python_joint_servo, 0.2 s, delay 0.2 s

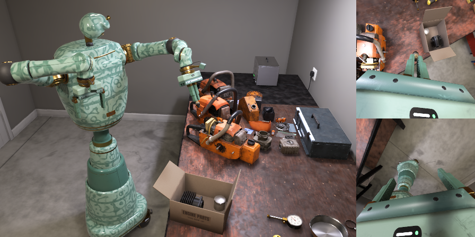R joints 128 52 -108 108 -104 115 -164, 401 -253 1303, -1 0 -100, 0 -100 0, 110. L joints 108 25 -96 68 112 -86 68, 645 154 1293, 47 -7 -88, -5 -100 6, 8. Torso joints 482. Camera 1455 -810 1897, -60 63 -49, 72 69 -1
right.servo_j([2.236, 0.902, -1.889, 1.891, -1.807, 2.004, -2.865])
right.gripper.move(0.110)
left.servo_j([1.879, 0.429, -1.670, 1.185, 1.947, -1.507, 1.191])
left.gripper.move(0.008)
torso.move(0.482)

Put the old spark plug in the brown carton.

left.servo_j([1.839, 0.224, -1.614, 0.957, 1.859, -1.468, 0.868])
left.gripper.move(0.000)
